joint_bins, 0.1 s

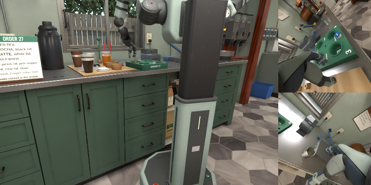R joints 165 57 38 115 65 -10 -39, 469 -321 1235, 0 0 -100, 100 0 0, 81, tips 13 -10 103, 18 89 104, 3 90 105, -11 90 102. L joints 136 13 -21 122 -40 4 -65, 444 231 1016, 2 1 -100, -70 71 0, 48, tips 12 -9 105, 20 -69 106, 5 -70 105, -8 -34 55. Torso joints 841. Base. Camera -830 489 1131, 92 -23 -30, -24 -97 1

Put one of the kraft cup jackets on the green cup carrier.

128 128 128 128 128 128 128 255 128 128 128 128 128 128 128 128 128 128 128 128 126 136 122 116 127 121 131 152 128 128 128 128 128 128 128 128 128 128 128 128 128 128 128 128
